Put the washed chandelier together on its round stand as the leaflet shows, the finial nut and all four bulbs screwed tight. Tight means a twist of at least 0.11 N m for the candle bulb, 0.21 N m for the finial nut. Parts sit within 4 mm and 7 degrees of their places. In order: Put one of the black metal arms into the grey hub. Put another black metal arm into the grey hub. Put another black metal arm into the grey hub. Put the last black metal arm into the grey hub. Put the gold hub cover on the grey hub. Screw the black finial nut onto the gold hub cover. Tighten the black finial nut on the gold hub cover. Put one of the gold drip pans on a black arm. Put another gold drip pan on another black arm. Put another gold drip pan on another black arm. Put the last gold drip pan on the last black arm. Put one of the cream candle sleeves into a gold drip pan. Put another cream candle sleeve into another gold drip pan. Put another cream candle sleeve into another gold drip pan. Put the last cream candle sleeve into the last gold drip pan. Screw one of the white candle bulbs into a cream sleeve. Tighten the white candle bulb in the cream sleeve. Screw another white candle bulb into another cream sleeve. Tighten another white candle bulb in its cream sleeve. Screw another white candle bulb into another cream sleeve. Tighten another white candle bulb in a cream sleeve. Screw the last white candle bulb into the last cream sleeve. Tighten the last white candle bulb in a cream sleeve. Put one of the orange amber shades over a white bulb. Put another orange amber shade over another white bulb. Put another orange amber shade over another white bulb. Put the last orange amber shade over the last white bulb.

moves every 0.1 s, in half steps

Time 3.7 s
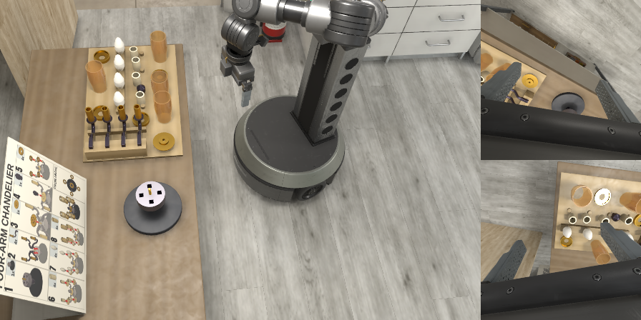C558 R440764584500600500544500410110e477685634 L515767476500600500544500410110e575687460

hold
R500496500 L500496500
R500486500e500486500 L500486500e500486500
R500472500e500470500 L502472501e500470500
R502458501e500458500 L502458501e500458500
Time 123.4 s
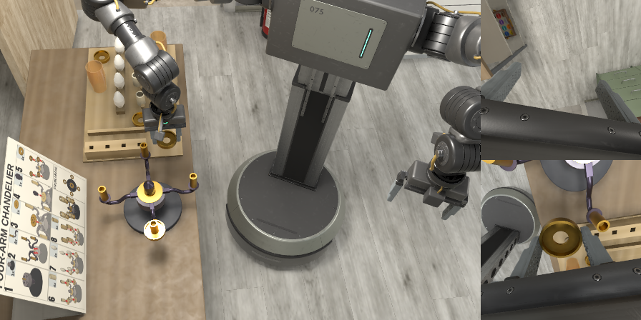C558 R469792445500600500402500482057e431700489 L613733368500600500594500466110e667652399

R571488411e548482388
R570488413e550488400
R568490417e553492407
R560492424
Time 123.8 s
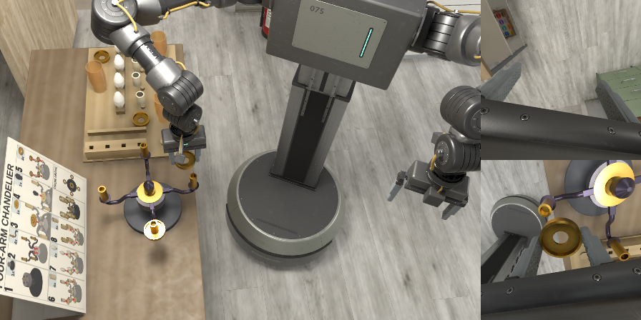C558 R483790428500600500402500482057e442697468 L613733368500600500594500466110e667652399

R541508448
R521522472
R506526492
R500522500
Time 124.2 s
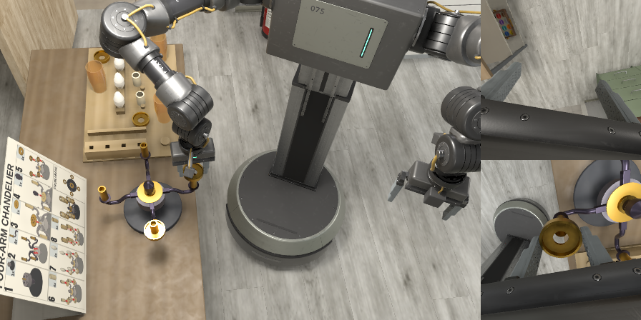C558 R488794422500600500402500482057e447700459 L613733368500600500594500466110e667652399

R499514502
R500510500
R503506499
hold
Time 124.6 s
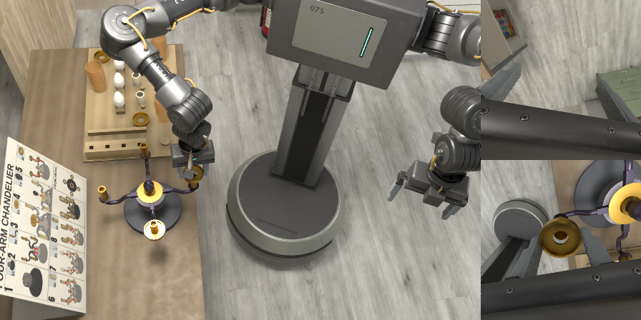C558 R488796422500600500402500482057e447702459 L613733368500600500594500466110e667652399

R500502500
hold
hold
hold
hold
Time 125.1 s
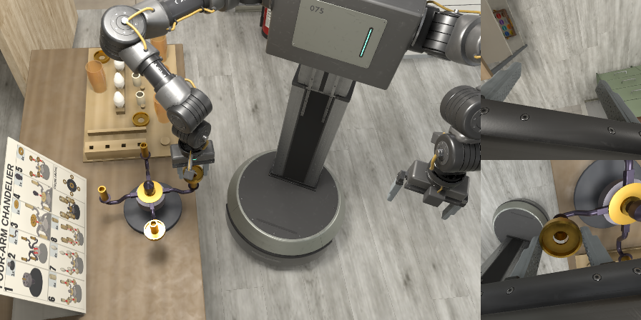C558 R488797422500600500402500481057e447702459 L613733369500600500594500466110e667652399

R500502500
R499508502
R499510502
R499510502
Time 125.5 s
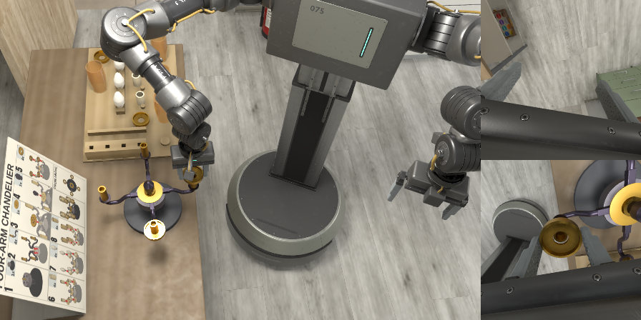C558 R488798422500600500402500482057e447703459 L613733369500600500594500466110e667652399

R500510500
R502512501
hold
R500498500
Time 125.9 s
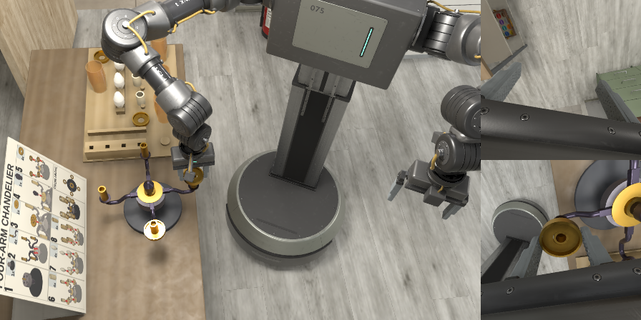C558 R488800422500600500402500482057e448704459 L613733369500600500594500466110e667652399

hold
hold
hold
hold
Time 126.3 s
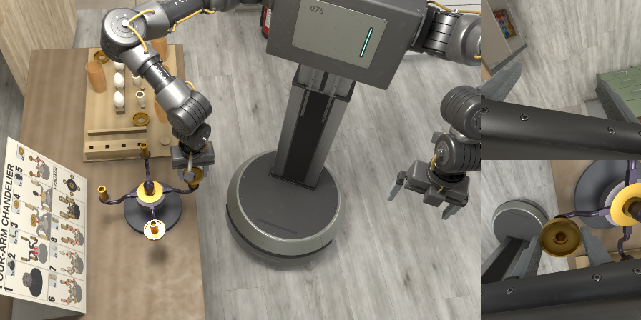C558 R488799422500600500402500482057e447703459 L613733369500600500594500466110e667652399

hold
R500498500
R500496500
hold
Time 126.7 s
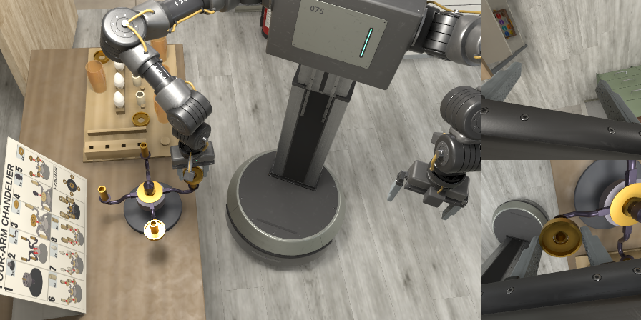C558 R488798422500600500402500481057e447703459 L613733368500600500594500466110e667652399

R499502502
R500508500
R500510500
R500510500
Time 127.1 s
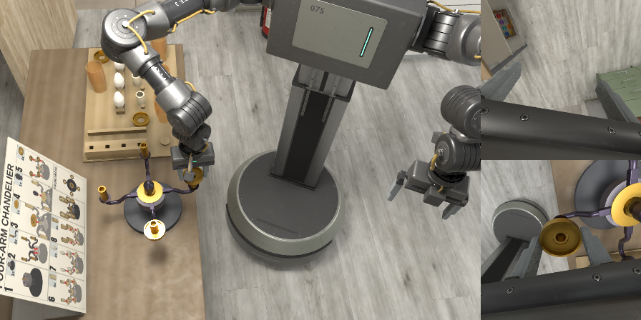C558 R488800422500600500402500482057e447704459 L613733369500600500594500466110e667652399

hold
hold
hold
hold
hold
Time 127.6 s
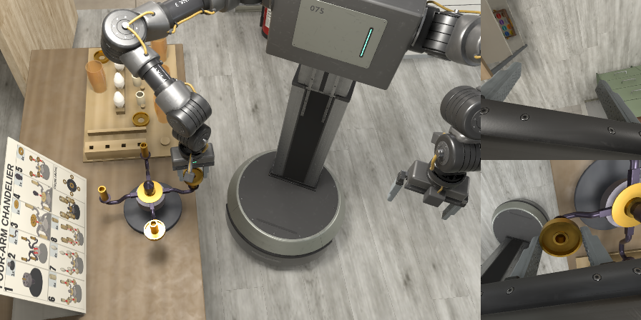C558 R488800422500600500402500482057e447704459 L613733369500600500594500466110e667652399

R500516500
R500532500
R500542500
R500540500
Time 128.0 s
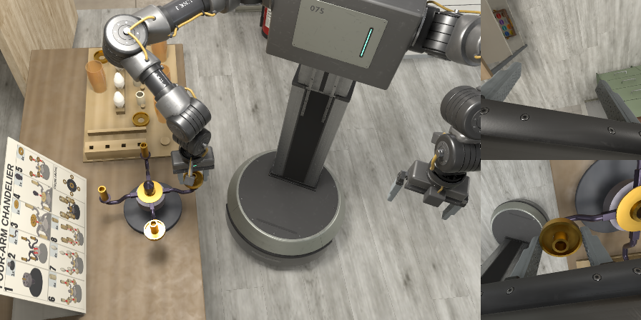C558 R488806422500600500402500481057e448708458 L613733368500600500594500466110e667652399

R500534500
R502526501500500500515
R502514501
R499506502
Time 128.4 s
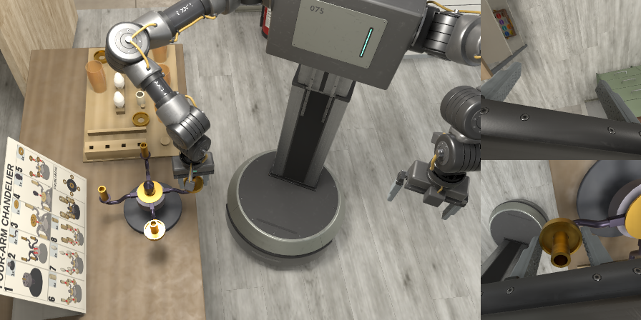C558 R488811422500600500402500482063e449712458 L613733369500600500594500466110e667652399

hold
R499494502
R499470506
R495448515498502499500
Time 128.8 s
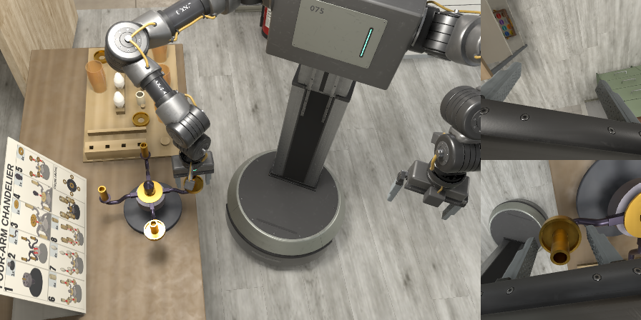C558 R487809423500600500402500481072e448711458 L613733368500600500594500466110e667652399

R486458551500512500500
R476482588500524500503
R466504605500530500500e450498576
R460514609500532500500e451504585
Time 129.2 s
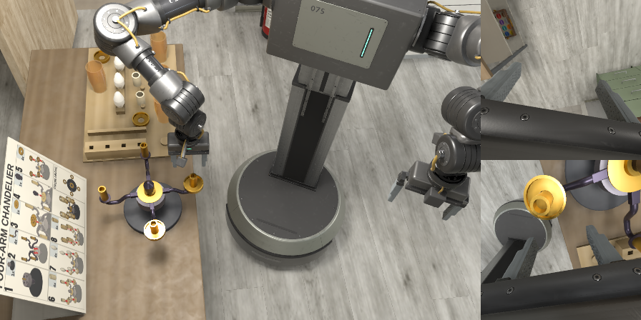C558 R483804437500600499400500495072e440708470 L614733368500600500594500466110e667652399

R455520605501532498500
R451522603503532499500
R447520599502532501500
R442520599500532500500
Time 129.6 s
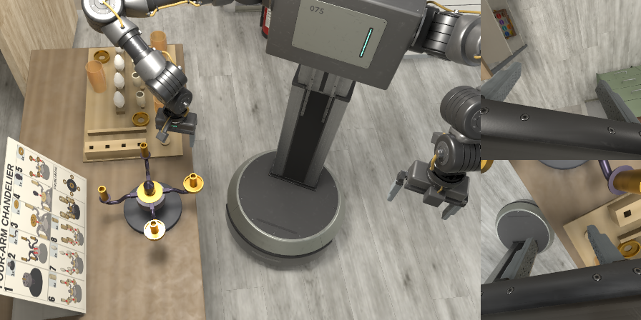C558 R473808459500600500402500518075e431711491 L613733368500600500594500466110e667652399

R437520597500532500500
R435520596500532500500
R431520590500532500500
R426520585500532500500
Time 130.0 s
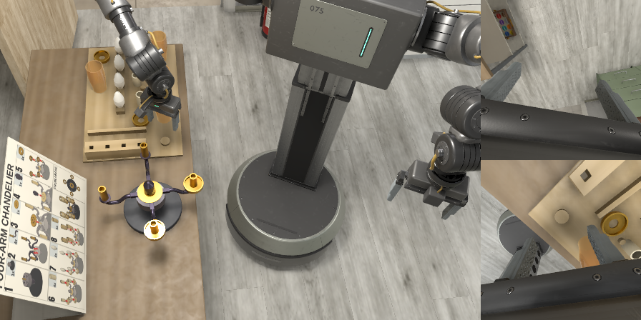C558 R460813478500600499409500540075e427712519 L613733369500600500594500466110e667652399

R420518580500532500500
R420522576500530500500
R427540564500526500500
R445558550502520501500
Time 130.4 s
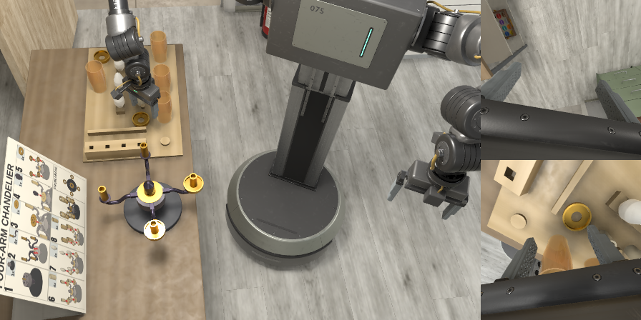C558 R444818494500600499419501559075e429711541 L613733369500600500594500466110e667652399

R465564528
R485558509
R497536501
hold
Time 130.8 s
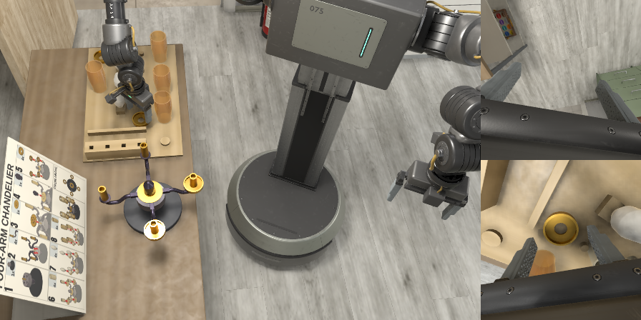C558 R439830497500600501422500563075e429714538 L613733368500600500594500466110e667652399

R502500501
hold
R502504501
R502518501
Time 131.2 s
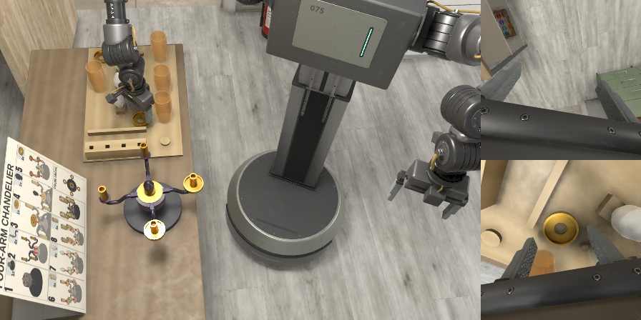C558 R439830498500600500422500563075e429714538 L613732369500600500594500466110e667652399

R502536501
R502540501
R500532500
R500518500
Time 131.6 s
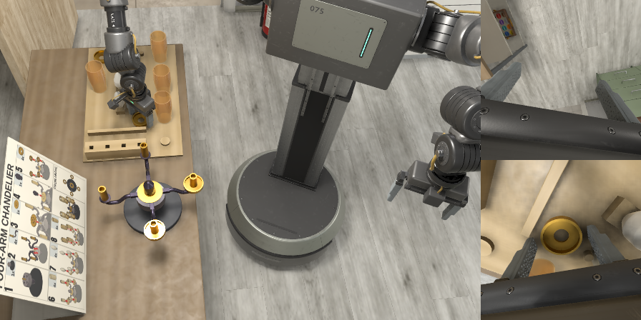C558 R440837498500600500422500563075e428717533 L613733368500600500594500466110e667652399

hold
hold
R500500500498500499475
hold
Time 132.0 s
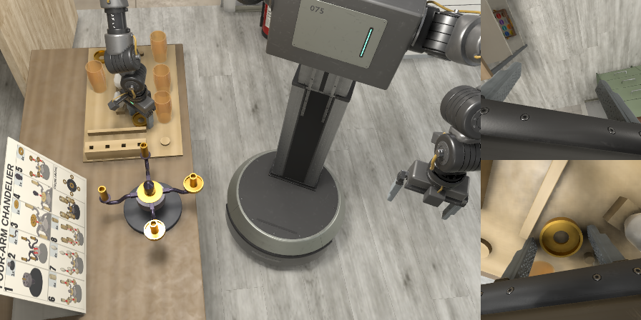C558 R440838497500600500422500562075e428718533 L613733369500600500594500466110e667652399

hold
hold
hold
hold
R502496501500500500492
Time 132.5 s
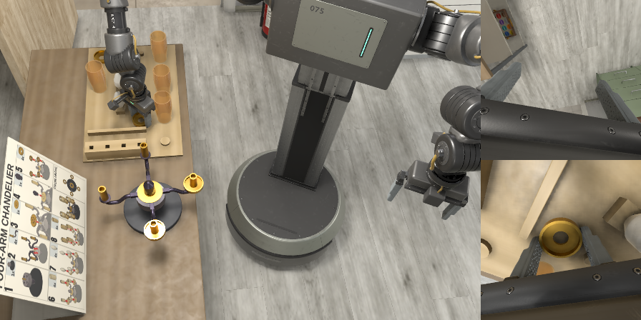C558 R440838498500600500422501563057e428718533 L613733369500600500594500466110e667652399

R502482501
R500466500
R500458500
R500460500
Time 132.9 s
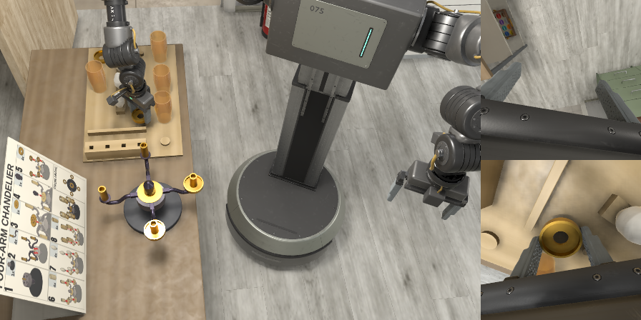C558 R440831498500600499422501563057e429715537 L613733369500600500594500466110e667652399

R500474500
hold
hold
hold
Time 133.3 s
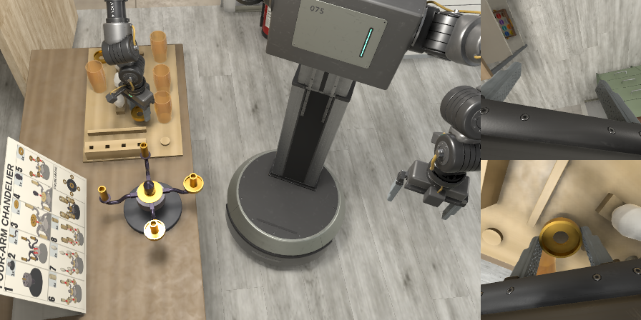C558 R440829497500600500422501563057e429714539 L613733368500600500594500466110e667652399

R496486474
R493472447
R489460418
R487456407
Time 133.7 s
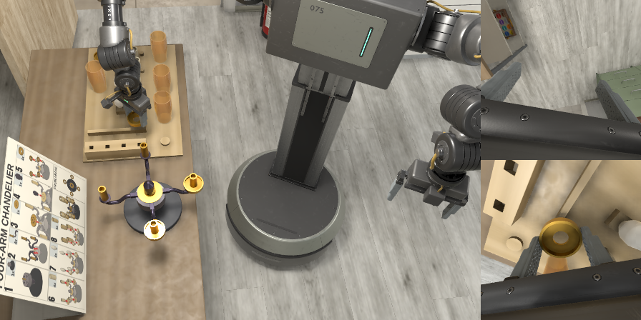C558 R438823486500600499422501562057e428714534 L613732369500600500594500466110e667652399

R484452399
R485450397
R484450399
R484450399
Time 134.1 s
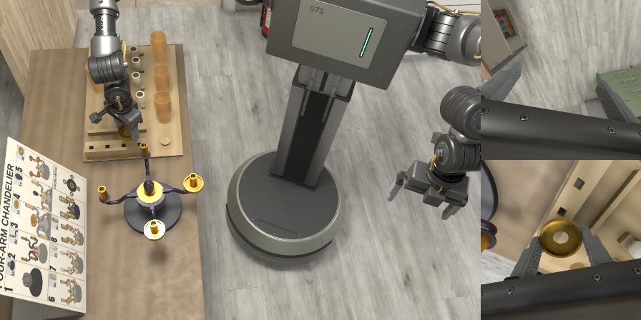C558 R434813465501600500422501563057e427713519 L613733369500600500594500466110e667652399

R484450399
R486450399
R486452399e511480413
R484450399e516472411
